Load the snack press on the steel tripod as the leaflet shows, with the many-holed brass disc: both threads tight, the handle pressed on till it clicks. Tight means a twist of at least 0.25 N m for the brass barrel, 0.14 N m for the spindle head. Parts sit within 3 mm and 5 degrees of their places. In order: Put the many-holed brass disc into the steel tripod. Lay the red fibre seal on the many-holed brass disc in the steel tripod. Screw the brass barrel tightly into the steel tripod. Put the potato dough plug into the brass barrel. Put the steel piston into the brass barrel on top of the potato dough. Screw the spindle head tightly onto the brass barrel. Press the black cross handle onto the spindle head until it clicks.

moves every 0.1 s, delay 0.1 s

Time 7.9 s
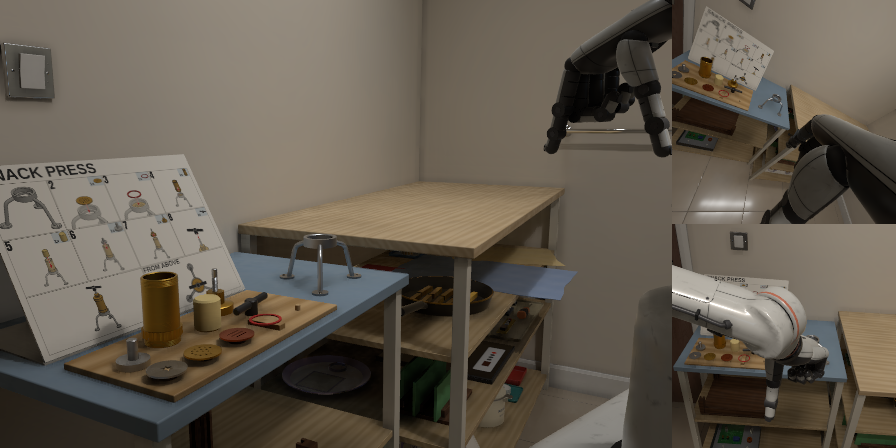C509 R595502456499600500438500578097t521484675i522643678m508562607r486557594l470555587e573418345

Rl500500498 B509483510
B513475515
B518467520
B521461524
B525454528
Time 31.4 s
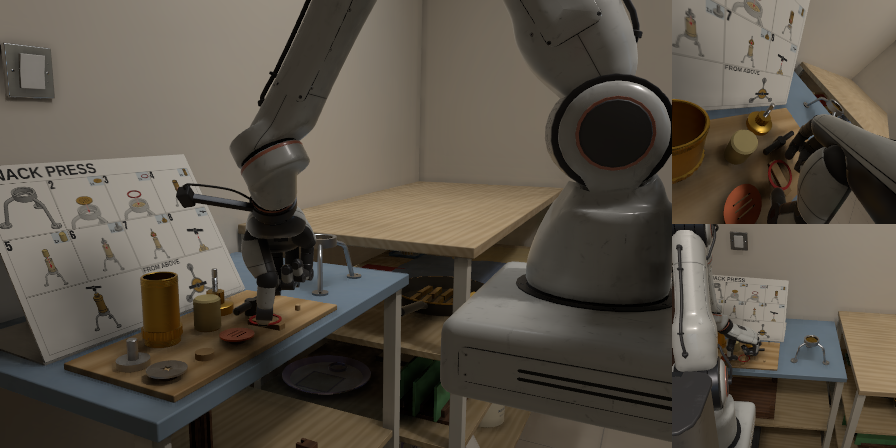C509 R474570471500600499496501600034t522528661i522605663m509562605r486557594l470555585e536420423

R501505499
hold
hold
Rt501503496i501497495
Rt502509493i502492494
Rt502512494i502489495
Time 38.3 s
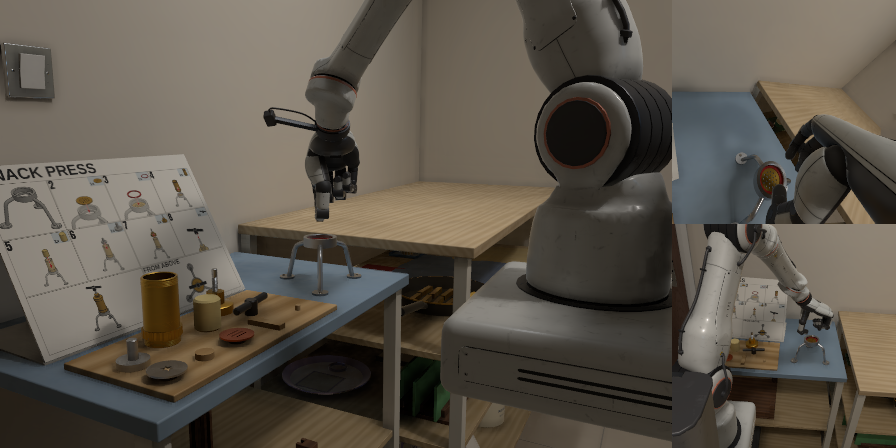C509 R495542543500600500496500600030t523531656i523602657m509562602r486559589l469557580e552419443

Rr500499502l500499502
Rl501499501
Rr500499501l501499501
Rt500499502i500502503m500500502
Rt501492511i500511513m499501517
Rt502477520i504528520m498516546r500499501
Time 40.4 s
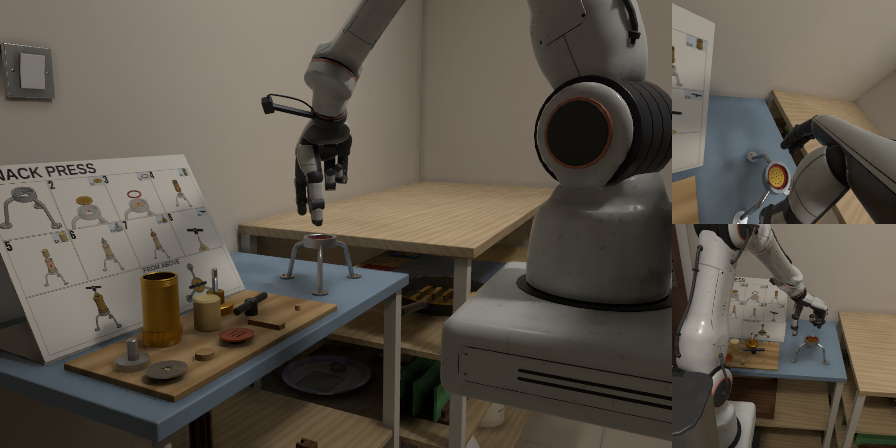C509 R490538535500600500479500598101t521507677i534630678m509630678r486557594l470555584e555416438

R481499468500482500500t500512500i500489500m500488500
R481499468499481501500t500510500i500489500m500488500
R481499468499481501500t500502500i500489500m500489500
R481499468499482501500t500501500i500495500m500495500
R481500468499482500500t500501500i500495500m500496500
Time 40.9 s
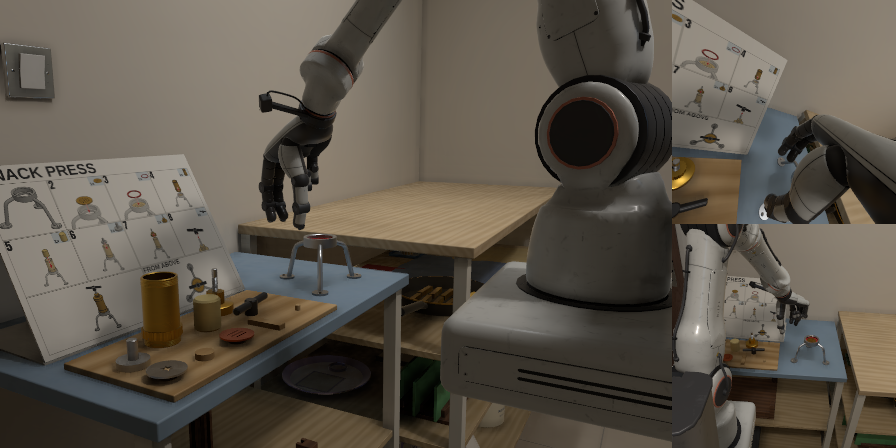C509 R479537518501600501447499585069t521522677i534612678m509612678r486557594l470555584e558414431

R481499468499482501500i500499500m500499500r500500499
R482499469499483501500t500499500r500500501
R482500470499483501500t500501500i500499500m500499500r500500501
R481500470499483501500t500505500i500496500m500497500r500500498l500500498
R481499469499483500500t500502500i500499500m500499500r500500499l500500501
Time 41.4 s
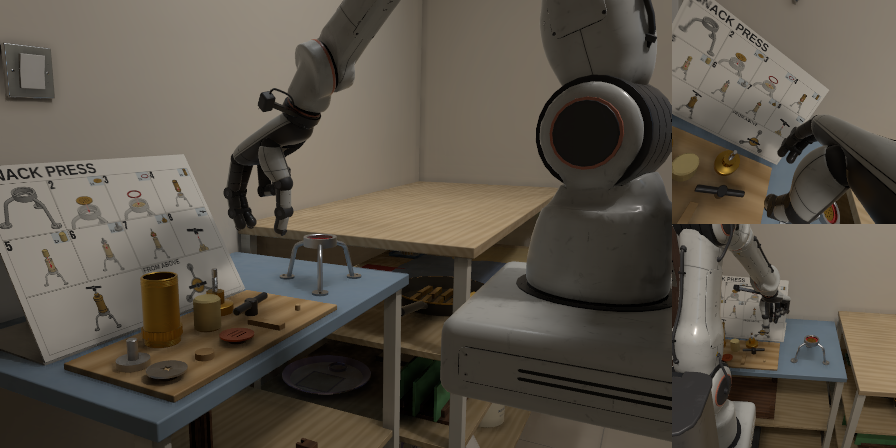C509 R469537501501600501422500563066t521522677i534610678m509610678r486557594l470555584e559413428

R481498468499482500500r500501500l500500501
R480498467498482501500r500500501
R480499467498482501500
R480499467498481501500
R480498468498481501500
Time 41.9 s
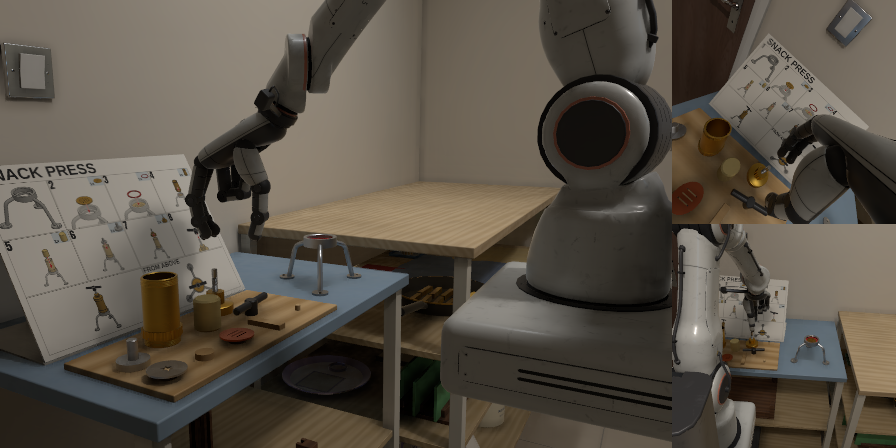C509 R458537484501600501406500533064t521524677i534609678m509609678r486557594l470555585e557413426

R480498468499482501500
R481499468499482500500
R481499468498482500500
R481499467498481501500
R481499468499481501500
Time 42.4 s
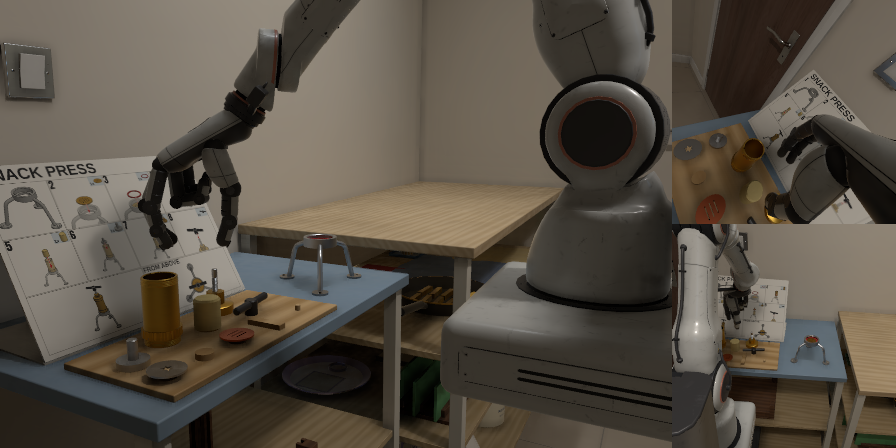C509 R447537467501600501400501498064t521524677i534609678m509609678r486557594l470555585e552414427

R482499470499483501500
R483500473498485501500
R490505482498490500500
R496510491498495500500
R499507497499498501500
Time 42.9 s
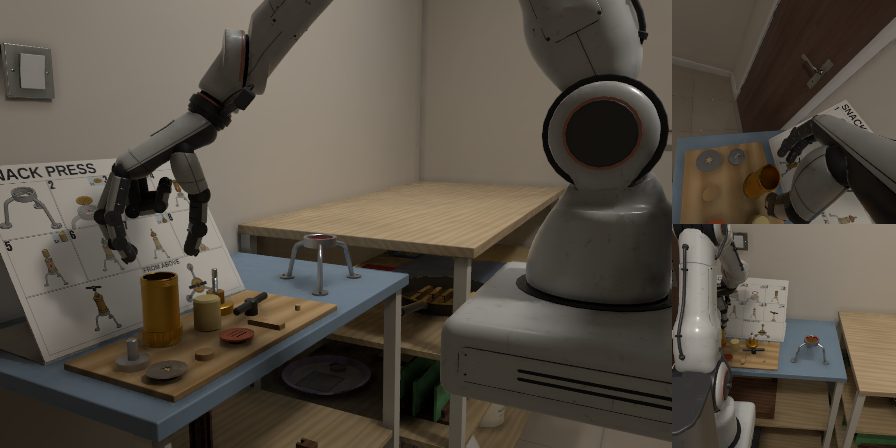C509 R439538454501600501404501472064t521524677i534609678m509609678r486557594l470555585e545417428

hold
hold
hold
R502505500
R502511499499501500500
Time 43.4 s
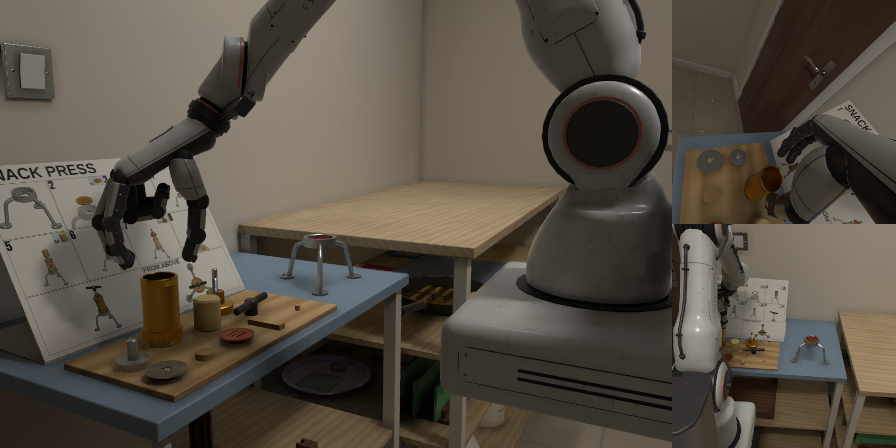C509 R438540453500600500404500471064t521524677i534609678m509609678r486557594l470555585e544417428

R502516499
R502516500t500503500i500496500m500497500
R502516500t500505500i500494500m500495500
R501512500t500505500i500494500
R502507499t500505500i500494500m500495500
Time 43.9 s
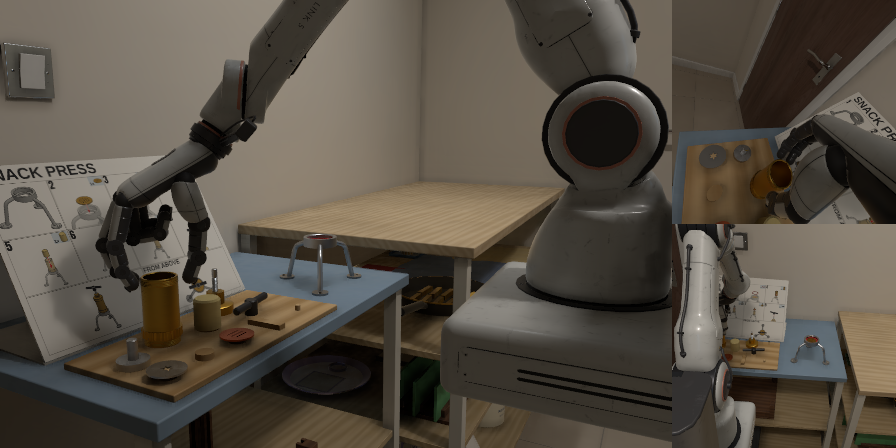C509 R439548453500600499404500472057t521527677i534605678m509605678r486557594l470555585e540419430

Rt500504500i500494500m500495500
R501499500t500504500i500494500m500495500
Rt500504500i500499500m500495500
Rt500501500i500498500m500499500
R502499500t500507499i499495499m500497499r500500498l501500498
Rt501513497i499491498m500494498r500500496l501500496
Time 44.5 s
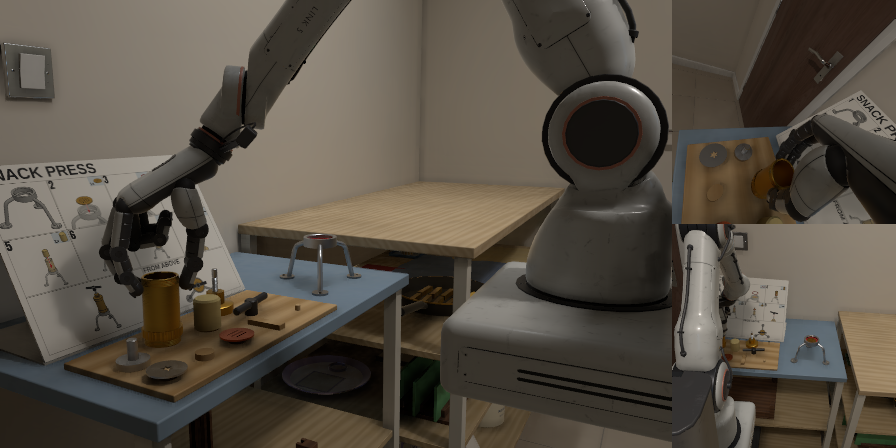C509 R439550453500600500404500472047t521532677i534600679m509600678r486557594l470555585e539420431

Rt501517496i499490497m500492497r500500496
R501498500r500500496l501501496
R501491500t501517497i499489498m500491498r500500496l501501496
R501482501r500500496
R503469504500499500500r500501496l500501497
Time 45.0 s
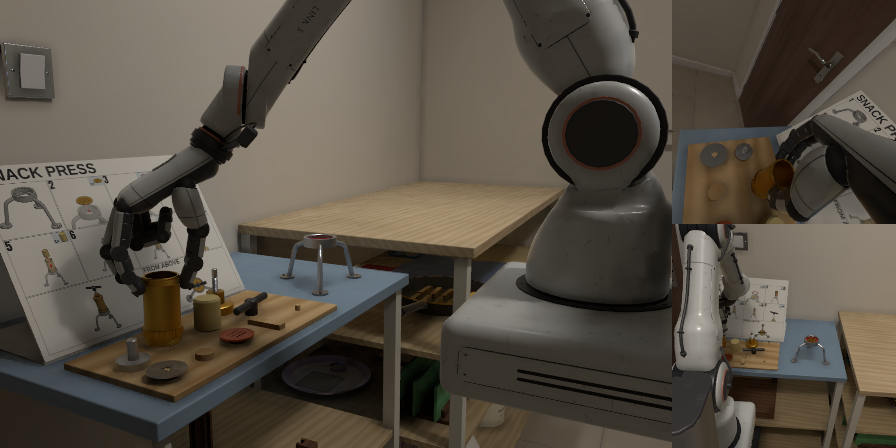C509 R439549453500600499404500472044t521533676i534598678m509599678r486557588l470556579e540420431

R506461508500498500500t502518496r500501496l500501497
R511460517500496500500
R516466527500493500500r499501496l500501497
R523476538499491500500
R527486543499489499500
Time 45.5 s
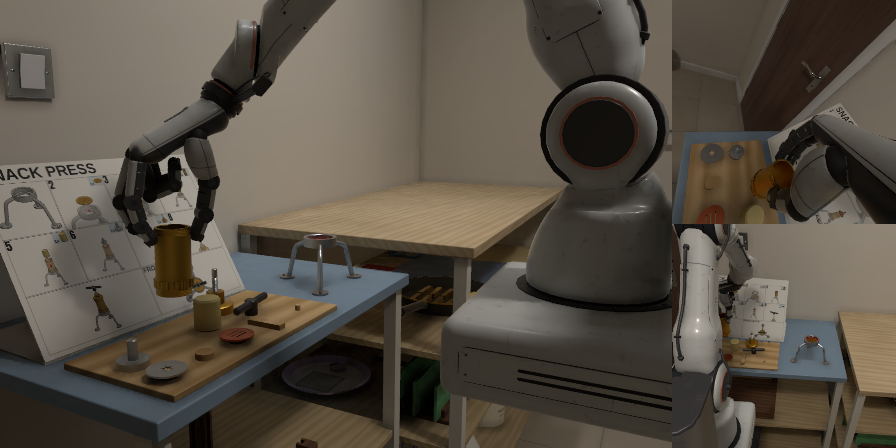C509 R443531460499600500406499466044t521533677i534597678m509599678r486558582l470558575e548416429

R529493546500488499500m499492497r500502499l500501499
R530495547500488499500
R530496548499489499500
R530496548500489498500r499502499
R530496547500488498500
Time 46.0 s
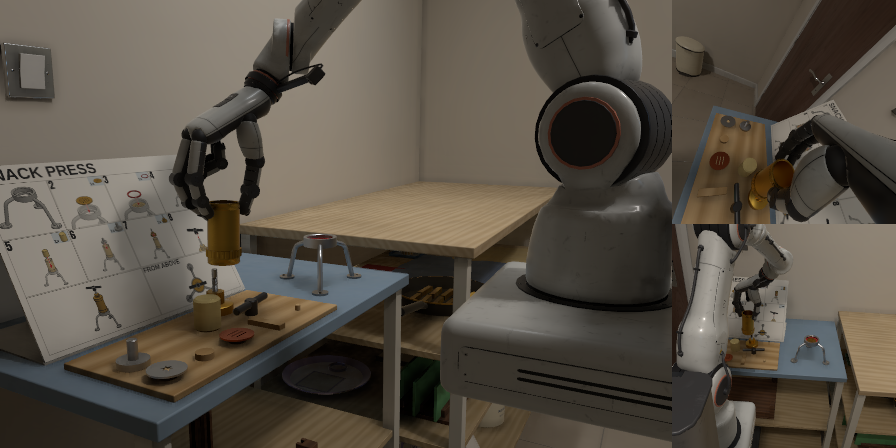C509 R458527484498600499415498447044t521533677i534597678m508599678r486560580l469559573e549419440

R530496546500488499500
R530496547500489499500
R529496546500489498500
R529496546500488498500
R530496546500488499500
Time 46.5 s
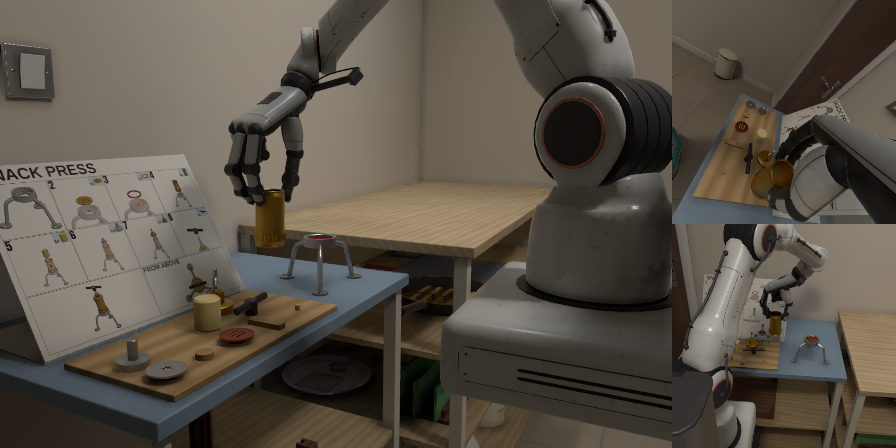C509 R474525510499600499429499430044t521533677i534597678m508599678r485561580l469559573e547427456

R530496547500489499500
R529497545500489499500
R528497544500489499500
R525498538500490498500
R516504525501493498500
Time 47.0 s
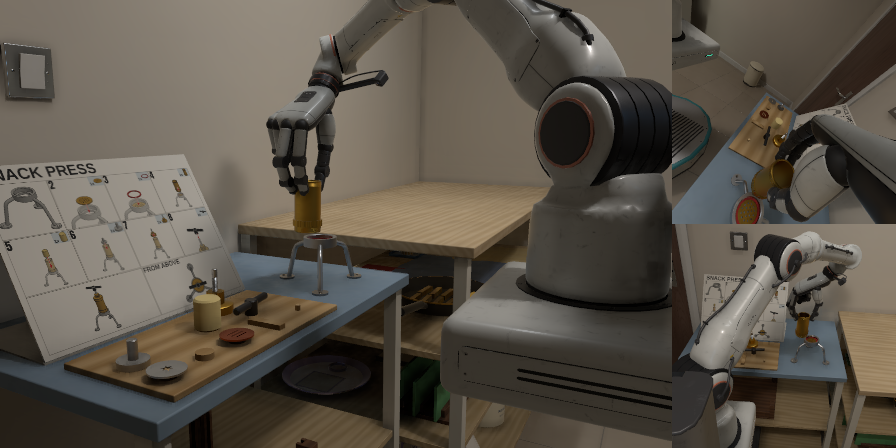C509 R490523535498600499446498416044t521533677i534597678m508599678r485561580l469559573e547442474

R507509511
R502507502
R501501500
hold
hold
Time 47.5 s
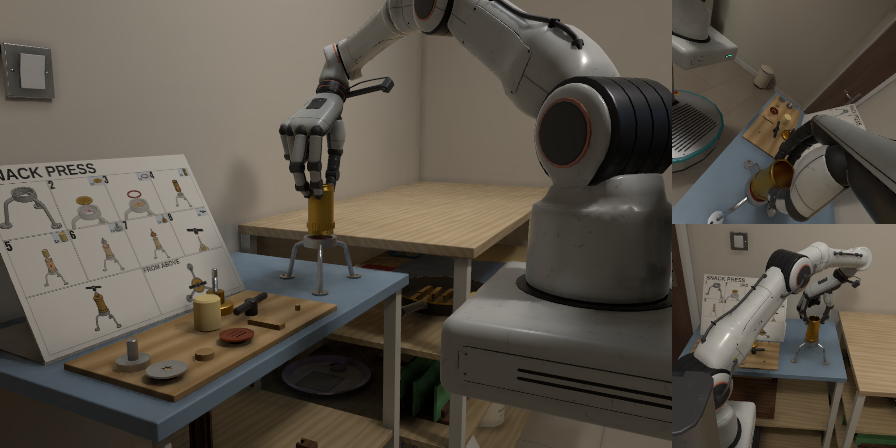C509 R494526542500600499451499413044t521533677i534597678m508599678r485561580l469559573e547450480

hold
hold
R500498498
Rt503518496m500492497
hold
hold
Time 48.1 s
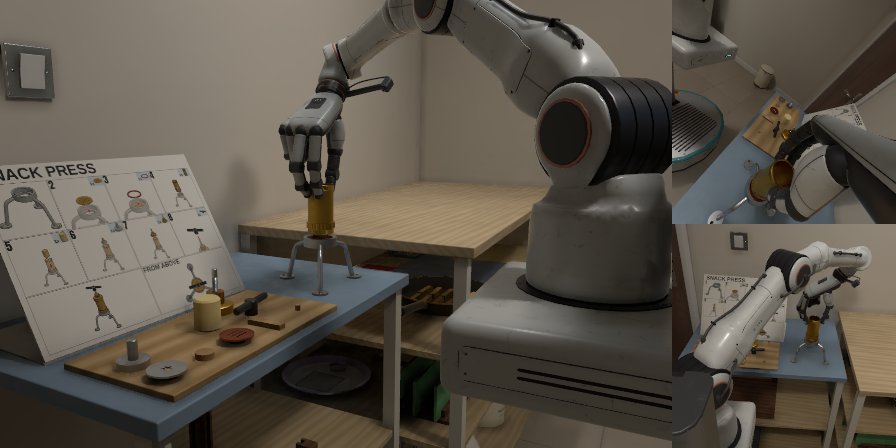C509 R494526542500600499451500413044t522533677i534597678m509598678r485561580l469559573e547450480

R500499498
R500501499
R500502499501499500500
R500503499
R500502498
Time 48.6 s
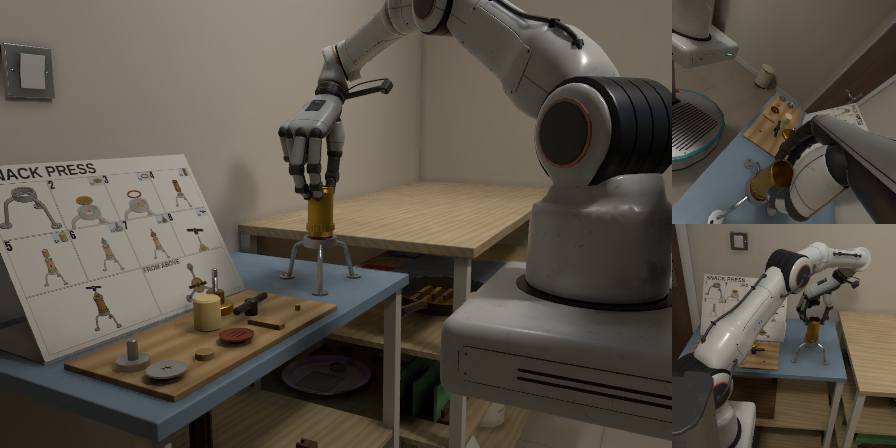C509 R494527542500600500451500413044t522533677i534597678m509598678r485561580l469559573e546450480

R500503499
R500502499
R501497498
hold
hold
hold
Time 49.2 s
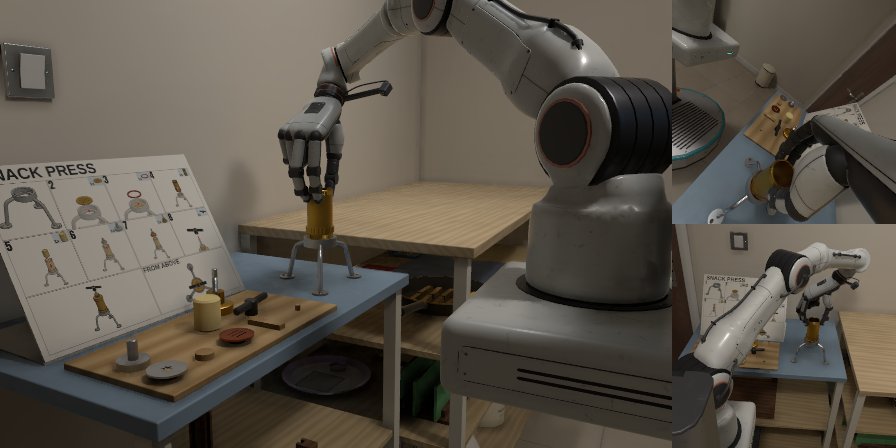C509 R494528542500600500452500413044t522533677i534597678m508599678r485561580l469559573e546450480

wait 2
R501498499500502500500
R502498499499506500500t502515497i498492498m500493498
R502498499500514501500t502514497
R502498499500523501500m500494498
R502498499501533501500t502513498i499492498
R502498499501541501500t503512498i499493498
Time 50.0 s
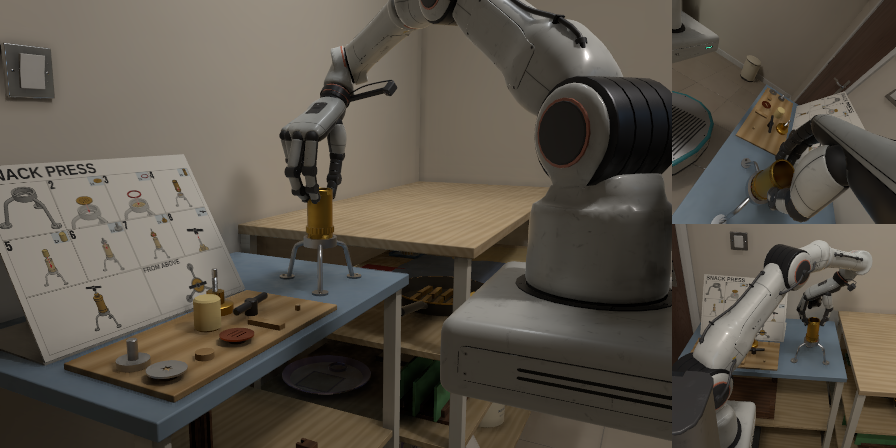C509 R494528542500600499435500424044t521533676i534597678m508599678r485561580l469559573e549445477

R502498499501545501500
R502498499501547501500
R502498499502546501500
R502497499502545501500
R502497499503542501500
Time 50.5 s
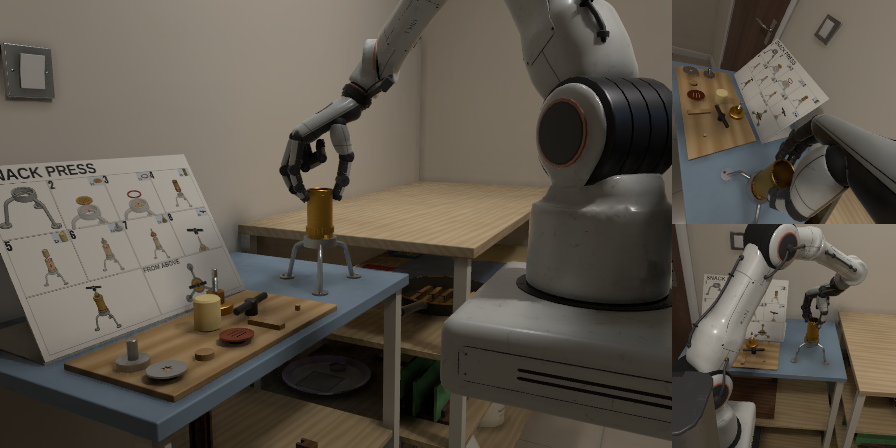C509 R494528542501600498400501496044t522533677i534598678m508599678r485561580l469559573e559426460

R502497499503535501500
R502497499502529500500
R502497499502526500500t501511498
R502497499502523500500
R501497499502519500500
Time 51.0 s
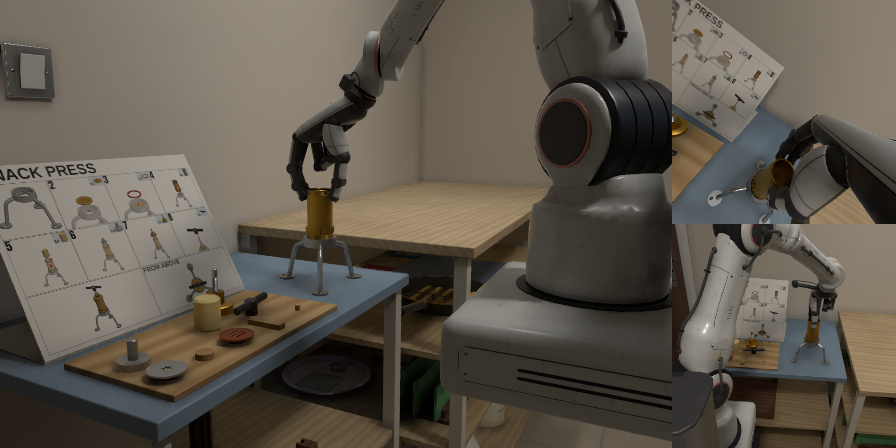C509 R494529542500600498418501557044t523534677i534599678m508600678r485561580l469559573e561417445

R501497499501516499500
R501497499501515499500
R501497500501516500500t500510498m501493498
R501497499501516500500
R501496499501515500500
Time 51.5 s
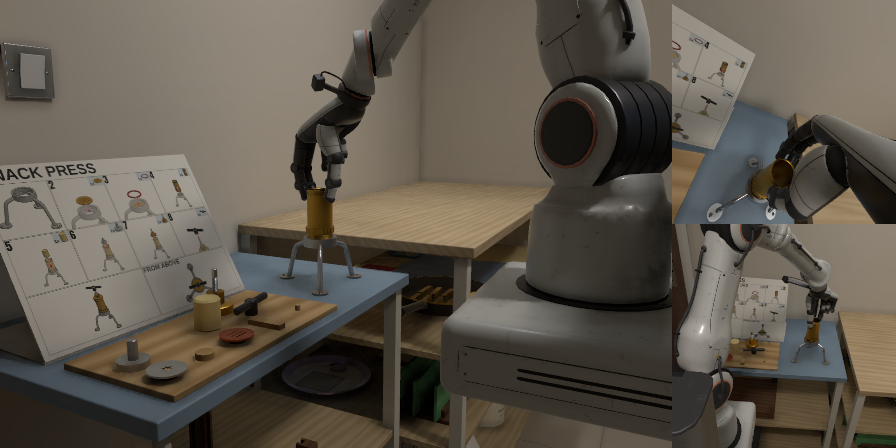C509 R494529542500600499440501580045t522534677i534599678m509600678r485561580l469559573e561416440

R500496499501515499500
R500497499501515499500
R500497499501516500500
R501497499501516500500
R500497499501516499500
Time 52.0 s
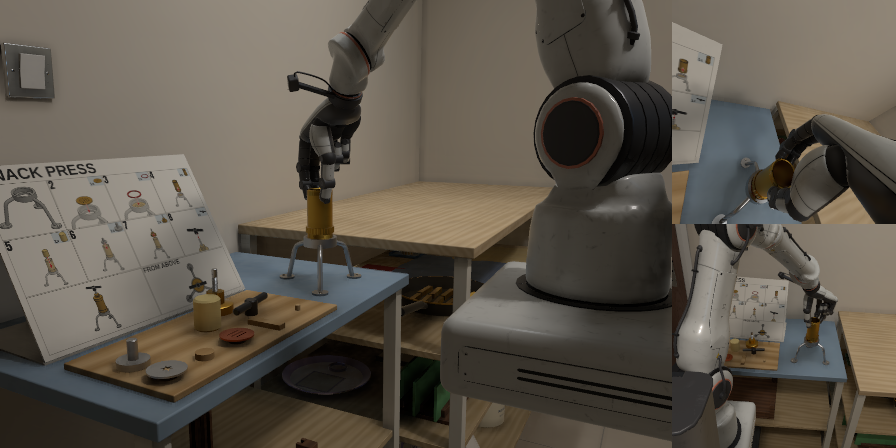C509 R494529542499600499467501594045t521534676i534599678m510600678r485561580l469559573e559415437

R500497499500521499500
R500497499500527499500
R501497499501533499500
R501497499501541499500
R501497500500546499500
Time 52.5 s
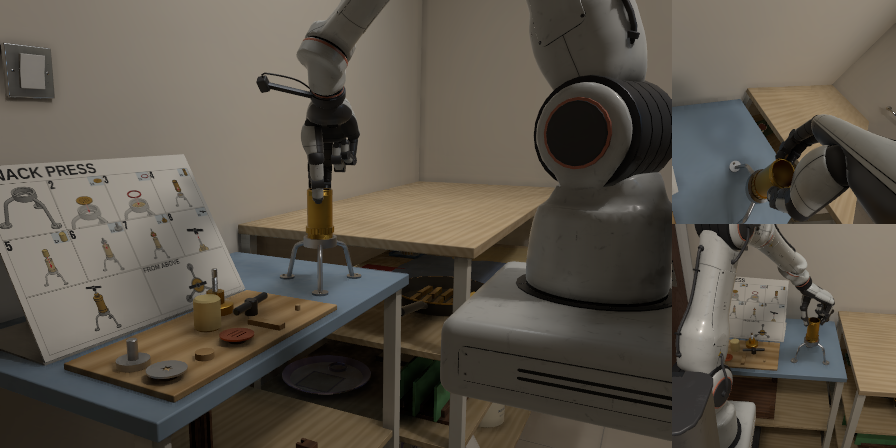C509 R494529542499600499511501599045t522534677i534599678m510600678r485561580l469559573e554417439

R501497500500548499500
R501497500500548498500
R501498500500548498500
R502498500499547499500
R502498500499544499500
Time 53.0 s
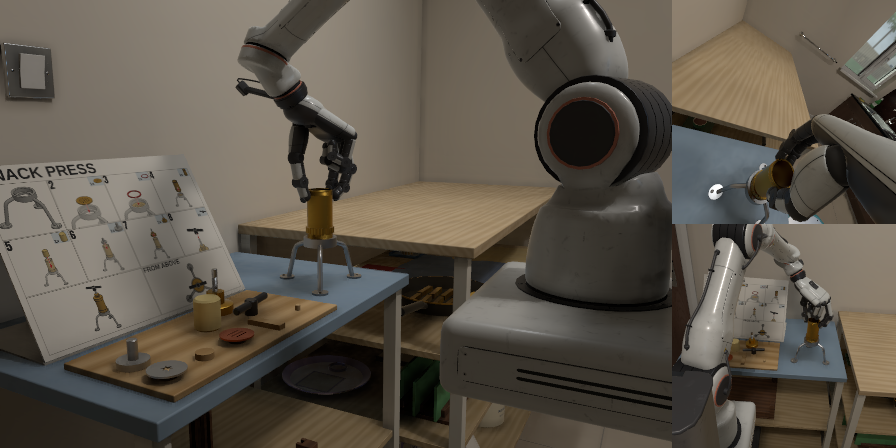C509 R494529543499600501584500554045t522533677i534598678m510599678r485561580l469559573e537429451

R502499500499538499500t500511498i499494499m499495498
R502499499499527500500t500505499i499497499m500498499
R502499499499515500500t501500500i500501500m500501500
R502499499500506500500t501499500i500502500
Rt501499500i500502500m500502500
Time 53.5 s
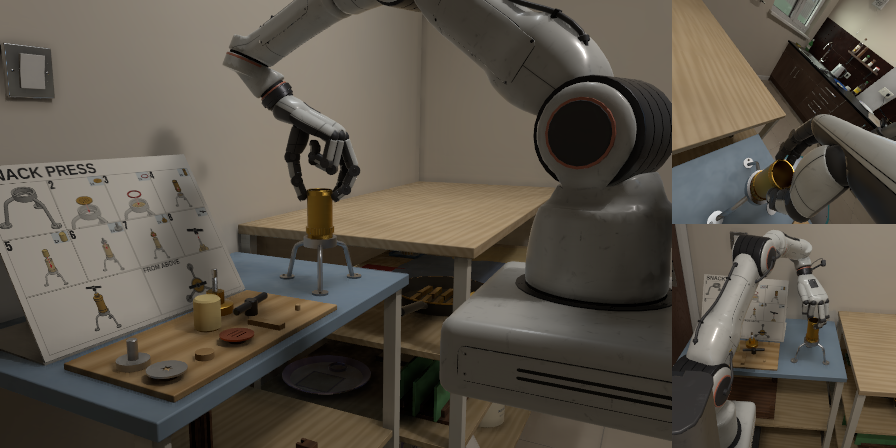C509 R494528543500600500600500497046t522531677i534598678m510599678r485561580l469559573e529444463

Rt500499500i500503500m500503500
Rt500497500i500504500m500505500
Rt500495500i500507500m500506500r501497504l501497504
Rr500497509l500498504
Rt500499500r500498506l501498508
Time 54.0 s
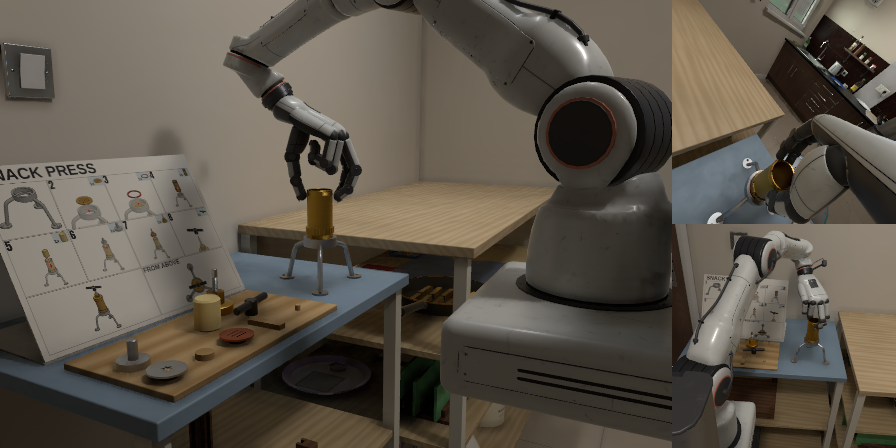C509 R494529543500600500600500495056t522527677i534603678m510604678r485560580l469559573e529444464

R501499500r500499504
Rm499500500r500500503l501500503
Rl500500502
R501499499r500500503l500500502
Rr500500503l500500502
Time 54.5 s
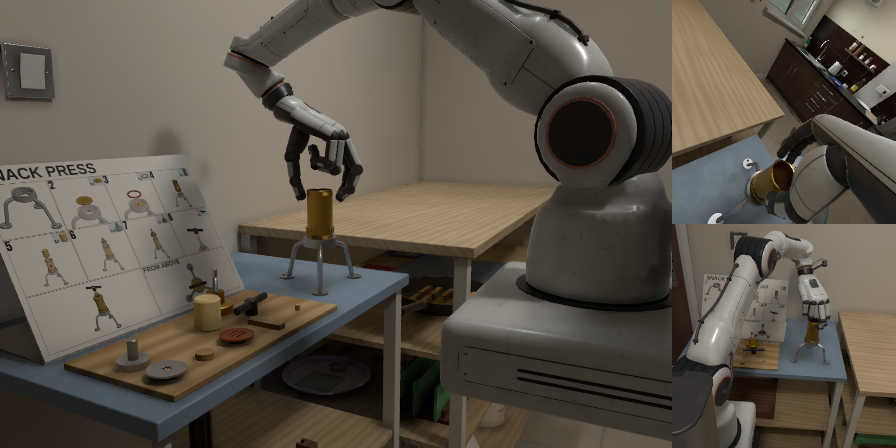C509 R494529543500600500600500495060t522526677i534607678m509607678r486558589l469557581e529445464

R501499499500498500500r500500503l501500502
R500499499500490500500r500500503
R499499499500479500500l501499501
R499498499500467500500l501499501
R499497499500459500500
